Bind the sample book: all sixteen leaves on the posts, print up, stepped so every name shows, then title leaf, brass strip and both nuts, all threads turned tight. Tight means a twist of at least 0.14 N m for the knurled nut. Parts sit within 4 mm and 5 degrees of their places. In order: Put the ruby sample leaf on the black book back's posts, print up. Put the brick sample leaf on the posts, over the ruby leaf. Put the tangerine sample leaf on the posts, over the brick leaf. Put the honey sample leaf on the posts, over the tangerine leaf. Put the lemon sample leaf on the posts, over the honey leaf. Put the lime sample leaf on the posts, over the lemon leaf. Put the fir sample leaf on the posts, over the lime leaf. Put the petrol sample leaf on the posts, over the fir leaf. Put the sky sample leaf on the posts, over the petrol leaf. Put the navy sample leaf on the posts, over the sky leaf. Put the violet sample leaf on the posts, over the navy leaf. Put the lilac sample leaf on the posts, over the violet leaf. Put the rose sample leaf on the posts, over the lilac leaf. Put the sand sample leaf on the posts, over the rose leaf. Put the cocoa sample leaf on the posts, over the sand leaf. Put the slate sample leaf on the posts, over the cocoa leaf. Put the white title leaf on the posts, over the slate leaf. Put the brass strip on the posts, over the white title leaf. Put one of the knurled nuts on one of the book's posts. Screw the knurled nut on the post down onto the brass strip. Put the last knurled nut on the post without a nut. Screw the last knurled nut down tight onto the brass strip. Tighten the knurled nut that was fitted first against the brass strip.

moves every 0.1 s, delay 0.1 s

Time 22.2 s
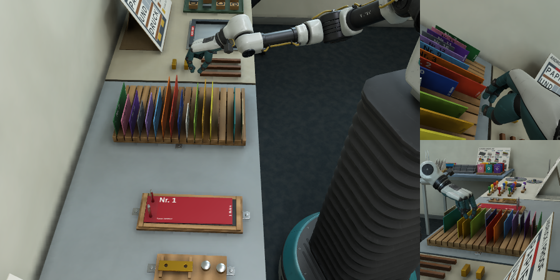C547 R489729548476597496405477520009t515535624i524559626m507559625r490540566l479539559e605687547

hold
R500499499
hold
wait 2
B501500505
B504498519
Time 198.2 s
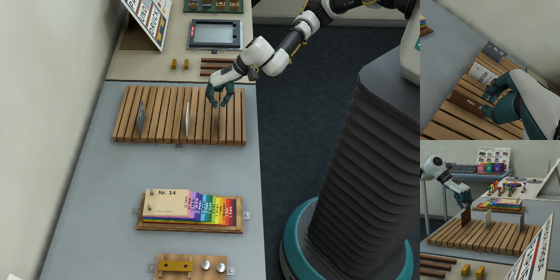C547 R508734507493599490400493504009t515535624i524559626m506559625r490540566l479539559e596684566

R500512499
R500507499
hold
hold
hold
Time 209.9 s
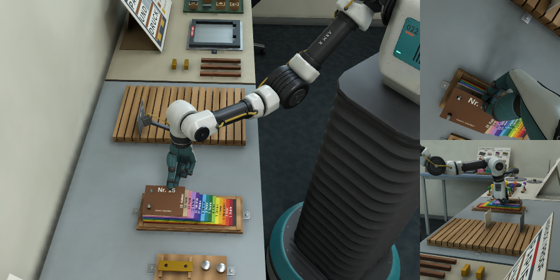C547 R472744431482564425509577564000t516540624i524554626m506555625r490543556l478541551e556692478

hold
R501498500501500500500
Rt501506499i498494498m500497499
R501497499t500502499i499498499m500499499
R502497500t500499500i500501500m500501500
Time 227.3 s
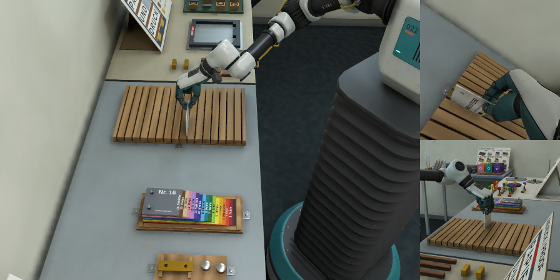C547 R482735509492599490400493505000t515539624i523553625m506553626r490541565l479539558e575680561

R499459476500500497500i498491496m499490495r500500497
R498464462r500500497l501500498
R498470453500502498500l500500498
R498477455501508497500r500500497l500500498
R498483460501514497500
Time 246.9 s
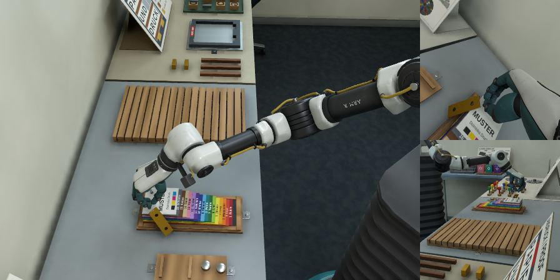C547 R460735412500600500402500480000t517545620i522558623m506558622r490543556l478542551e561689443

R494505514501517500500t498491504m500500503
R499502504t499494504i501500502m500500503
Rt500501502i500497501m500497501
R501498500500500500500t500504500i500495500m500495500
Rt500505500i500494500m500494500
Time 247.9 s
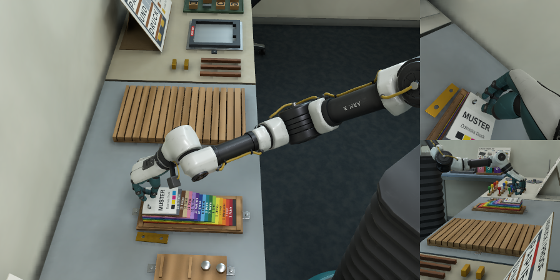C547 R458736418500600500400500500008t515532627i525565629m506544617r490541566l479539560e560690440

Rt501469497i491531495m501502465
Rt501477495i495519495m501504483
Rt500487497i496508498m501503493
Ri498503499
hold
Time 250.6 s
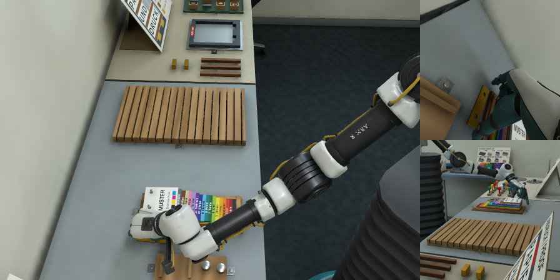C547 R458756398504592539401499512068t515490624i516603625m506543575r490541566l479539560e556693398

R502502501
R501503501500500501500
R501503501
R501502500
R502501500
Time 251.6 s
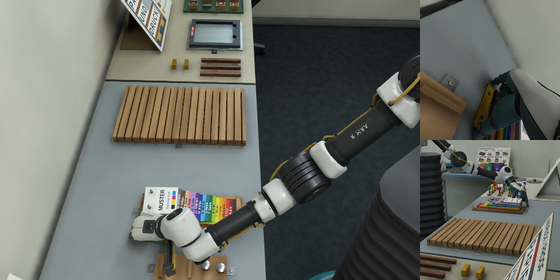C547 R458760398503592539401498512068t515490624i516603625m506543575r490541566l479539560e555692397

R501498500
hold
hold
R502498500t502501500
hold
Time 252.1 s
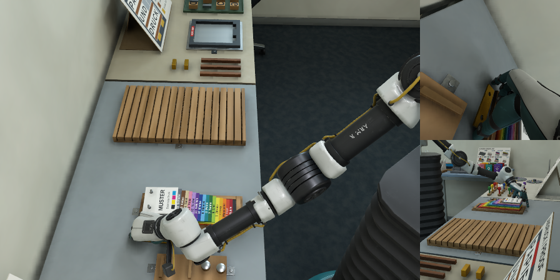C547 R458761398503592539401498512069t514489623i515603625m506543575r490541566l479539560e555691397

hold
Rt501504501i499497501
R502498500t501506501i500493501
hold
Rt501505501i500495500
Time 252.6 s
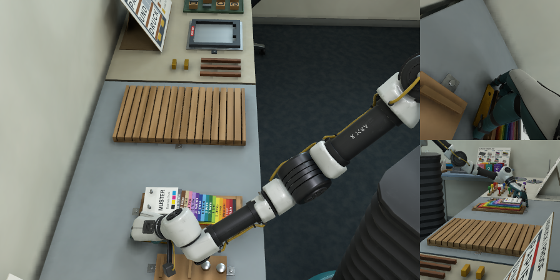C547 R458760398503592539401498512063t515492623i515598626m506543575r490541566l479539560e555692397

Ri500496500
Ri500495500
Rt500499500i500498500
Rt501506502i500493501m500500498r500500499l500500499
Rt501507502i500494501m500500497r500500498l500500498
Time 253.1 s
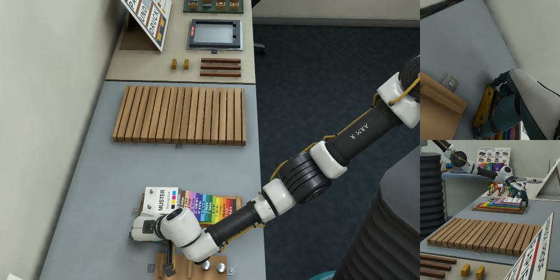C547 R458760398503592539401498512061t514493624i515594625m506543574r490541566l479539560e555692397

Rt501510502i500492501m500500497r500500497
Rm500500497l500501498
Rr500500498l500501498
R501499501
hold
hold
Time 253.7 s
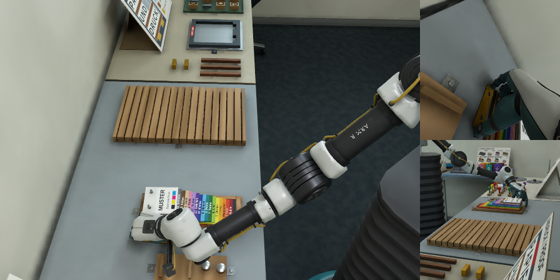C547 R458760398503592539401498512058t514494625i514592626m506543570r490541562l478540556e555692397

R502499500
hold
hold
hold
hold
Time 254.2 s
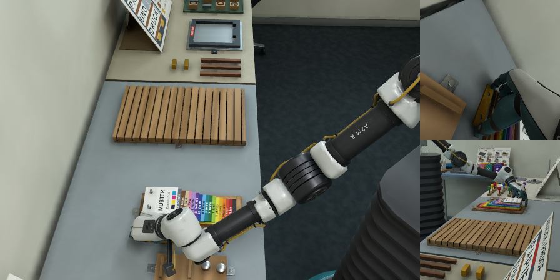C547 R458760398503592539401498512057t514495625i514591626m506543570r490541562l478540556e556692397

hold
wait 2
R501500500500498500500
R500500498500493500500
R500499497500489499500
R500500496500485499500
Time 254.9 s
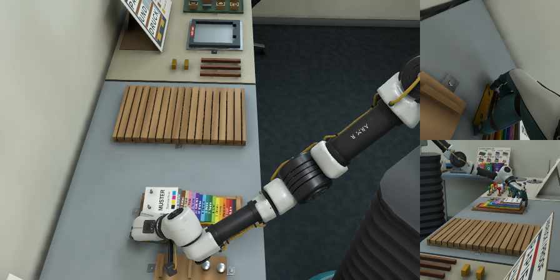C547 R458760398501592539400498508054t514497625i514589626m506543570r490541562l478540556e556693398

R500500495500483500500
R501500495500482500500t501504500i502496500
R501500496500482500500
R501500496500482500500
R500500496499483500500t501506500i501494500
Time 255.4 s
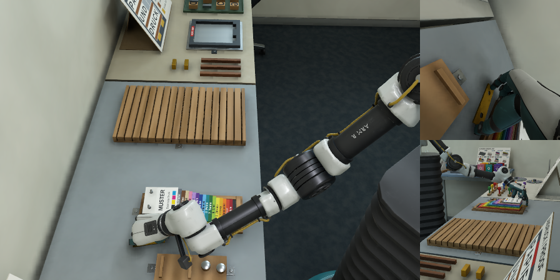C547 R457760396490592538402498480053t514498625i514589626m506543570r490541562l478540556e560697404

R500500496499483500500
R500500495500482500500t501508501i501494500
R501500496500482500500
R500500497500483500500
R500500497500483499500t501509501i500493501
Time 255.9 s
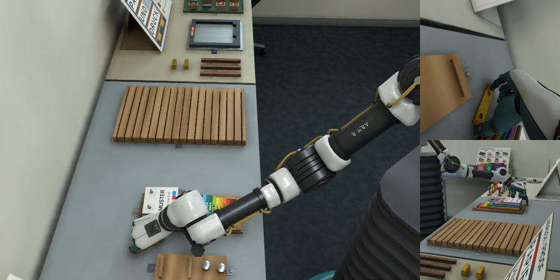C547 R456760394479592534413498451053t514498625i515588625m506543570r490541562l478540556e562699410

R500500497500482500500
R500500497499482500500
R501501497499482500500t501508501i501493500m500501499r500500499l501500499
R500501497499483500500t502508500i502494499m500501498
R500501497500484500500t502509500i502493499r500501498l500501498
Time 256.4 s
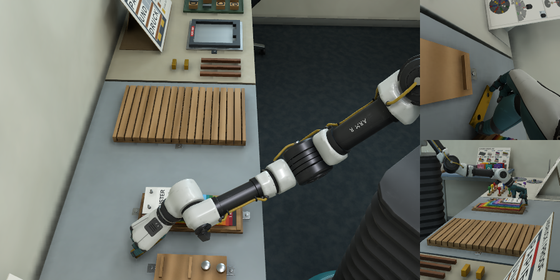C547 R455759392470592526432498427047t514502625i514584626m506544570r490541562l479540556e561698415

R500500498500485500500t502511501i501492500m500500498
R501500498499489500500t502512501i501491500r500501498
Rt501513501i501489500m500500498l500500499
Rt501515500i501488499
Rt502516501i501487499m500500498r500500499l500500499
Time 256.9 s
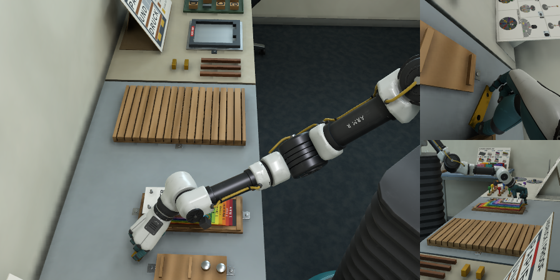C547 R455759391465592519448498415048t514501625i515584626m506544567r490542559l478541554e558695417

Rt502517501i501486499r499501498l500501499
Rt502519501i501485499l500501498
R501500500t502520500i501484498m500501499
R501499500t503521500i502482498r500500499
Rt503522500i502481498m500500499
R501498500t503523500i502480498
R501497500
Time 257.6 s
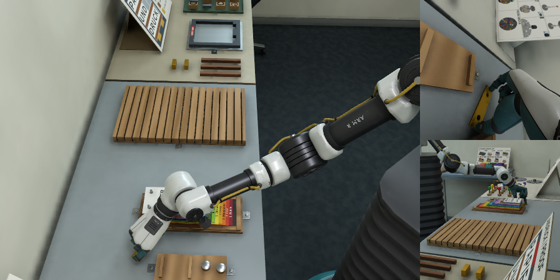C547 R455759391466592519448498415047t513502625i516584626m506545564r490543557l478542551e558695417

R501495500
R501493499
R501493499
R501493499
hold
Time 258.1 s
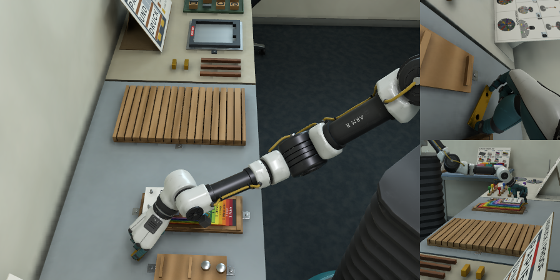C547 R455758391466592519448498415046t515503625i516584626m506545564r490542557l478542551e558695418

hold
hold
R501490499
R501482499500499500500
R501473498500498500500
R502469498501496500500
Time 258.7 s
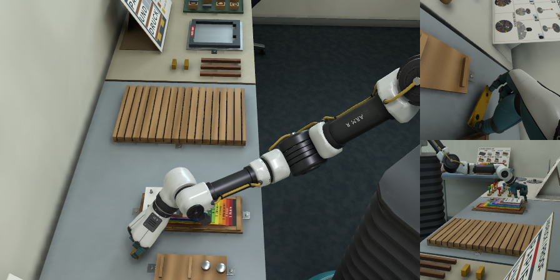C547 R454754390465592518448498414046t515503625i516584626m506545564r490542557l478542551e559695420

R502463500501493500500
R502462503501489499500
R502465511501485499500
R503472519501482499500
R504482528501481499500
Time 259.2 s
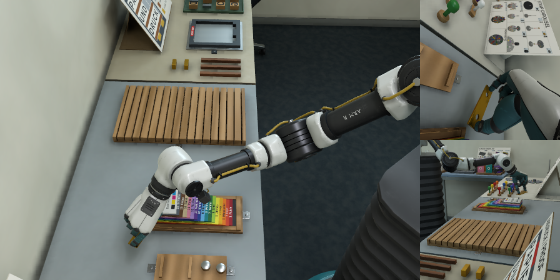C547 R455738391463592514462500407046t515503625i516584626m506545564r490542557l478542551e556692428

R504489534501482499500
R505495539500484499500
R505499539500486499500
R504503535500489499500
R503504529500492499500
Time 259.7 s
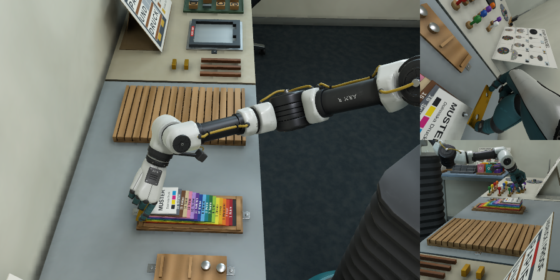C547 R456734408462592505492501400046t515503625i516584626m506545564r490542557l478542551e553681444

R503505522501495499500
R503505516501497500500
R503503508
hold
hold
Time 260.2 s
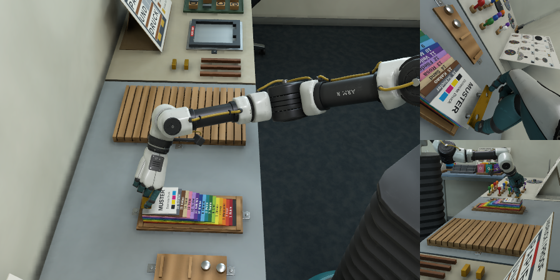C547 R457737419462593502501502400046t515503625i516584626m506545564r490542557l478542551e551677447

hold
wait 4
R502499499
R502500498500499500500
R502501499500499501500
R502501499
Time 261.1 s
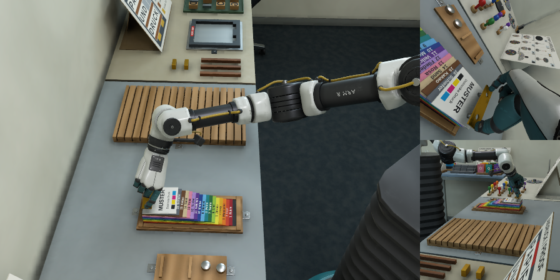C547 R457737419462593501501502400046t515503625i516584626m506545564r490542557l478542551e551677446

R503501500
R503502499
R502502499
R501502499
R501502500
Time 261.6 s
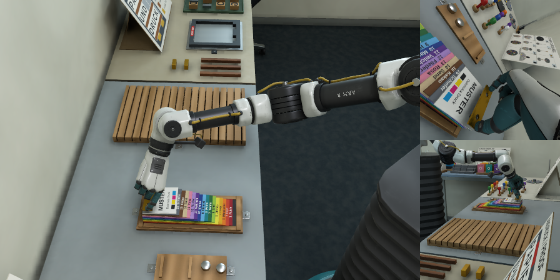C547 R458740419462592501501502400046t515503625i516584626m506545564r490542557l478542551e551678446

R502502500
R502501500
hold
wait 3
R502499499
R502500499
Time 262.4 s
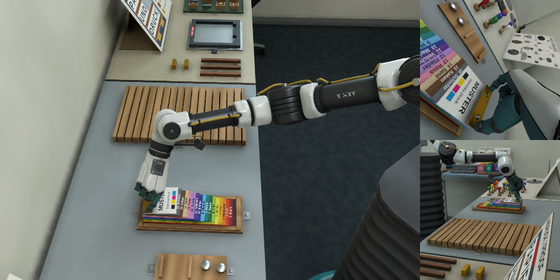C547 R458741419461592501501502400046t515503625i516584626m506545564r490542557l478542551e551679445

R502501499
hold
hold
hold
R501498499t501519500i501483499
Rt500509500i500495500m500499504r500498502l501500501
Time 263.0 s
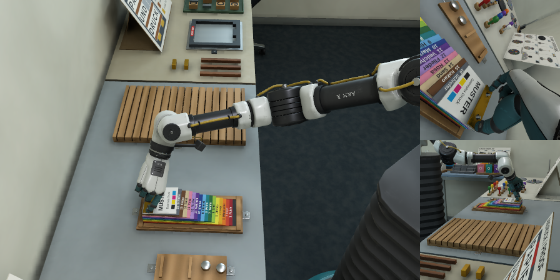C547 R458742419461592501501502400046t515503625i516584626m506545564r490542557l478542551e551679444

Rt500497500i499508500m500499509r500498507l501498506
R502498500t500493499i499513499m500500509r500499505l501498507
Rt500492499i499514499m500500506r500500503
Rt500495499i500506499r500500502l500499503
Rm500500501r500500502
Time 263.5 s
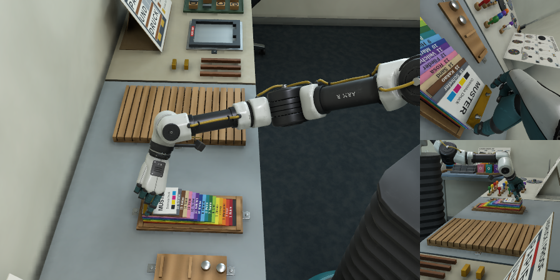C547 R457742419461592501501502400057t515498625i515596625m506544573r490541562l479539558e551679444

Rr500500502
Rr500500502
hold
R502496499
R502492499
R502487499
R502483500
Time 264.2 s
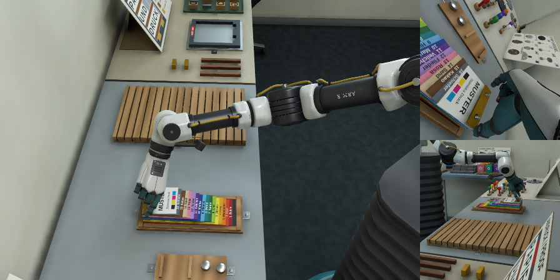C547 R458741419461592501501502400059t515496624i515597625m506544574r490540566l478539560e551679444

R502483500
R502486500
R501490499
hold
hold
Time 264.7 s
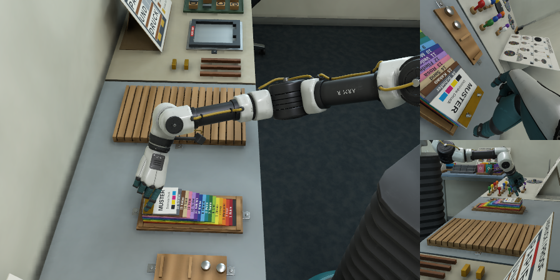C547 R458735419461592501501502400059t515496624i515597625m506544574r490540566l478539560e552677448

hold
R507494494499504499500t500513500i500487500
R513491487498509497500
R520492480497515495500t500512500i500488500
R525494474496520494500t500511500i500488500
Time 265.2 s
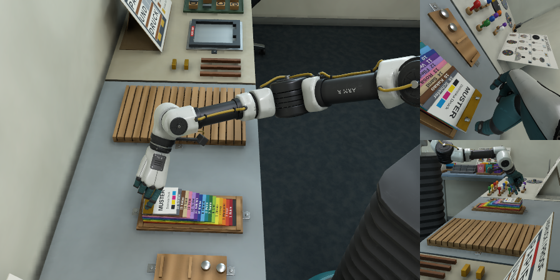C547 R460734416463593502495501400044t515506624i515587625m506544574r490540566l478539560e554677451

R530496468495523493500t500512500i500489500
R532498464494525492500i500495500
R535501461494527491500t500502500i500497500
R537503459494529491500t500502500
R538507458494530491500t501502499i501494499
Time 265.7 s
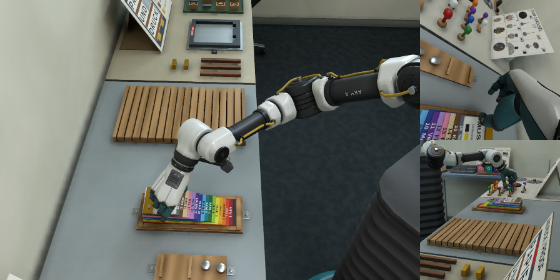C547 R475733400478597506456496410025t515519624i515575625m506544574r490540566l478539560e565684456

R538511458493531490500t500502500i500499500
R535516461494530491500
R530522467495527492500
R522525475496520494500
R513526486498511496500
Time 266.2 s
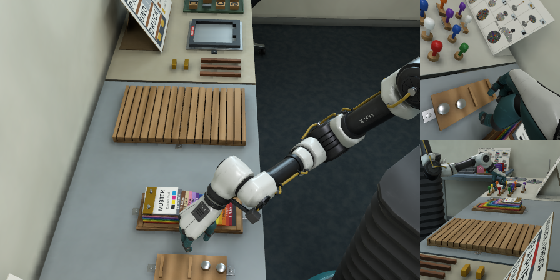C547 R494740380496600502417498445022t515521624i515573625m506544574r490540566l478539560e582705435

R506520493
R503510498500501500500
hold
R501499500
hold
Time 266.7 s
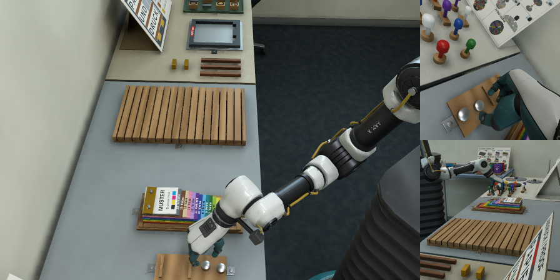C547 R497749376500600499411500454022t515521624i515573625m506544574r490540566l478539560e588709427

hold
hold
hold
R499499500
hold
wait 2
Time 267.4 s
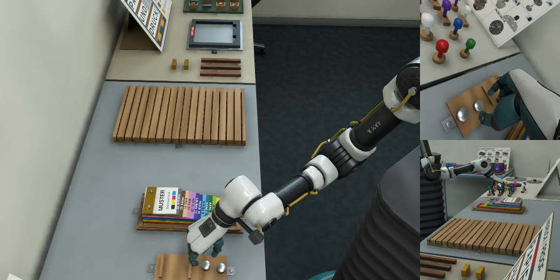C547 R497749376500600500411500454022t515521624i515573625m506544574r490540566l478539560e588709427

R501500499501496500500
R501503499501492500500
R500505499500489500500
R500507499500489500500
R501511499500492500500
